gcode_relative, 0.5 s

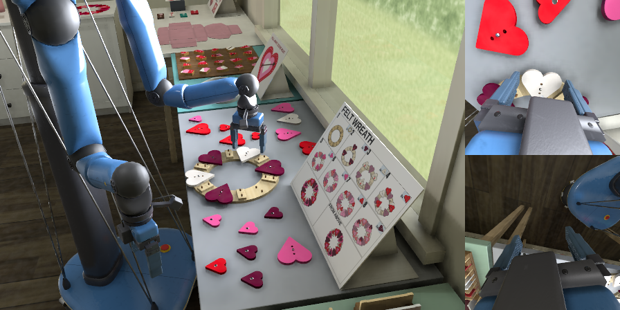R 301 -419 67, 0 0 -100, -72 70 0, 90. L 446 166 33, 0 0 -100, 98 -17 0, 90. Base. Camera 670 -1087 795, -19 83 -53, 98 19 -4

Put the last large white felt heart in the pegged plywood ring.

T2 G91 G1 X39.4 Y72.1 Z30.7 A0.0 B0.2 C-16.7 S94.0
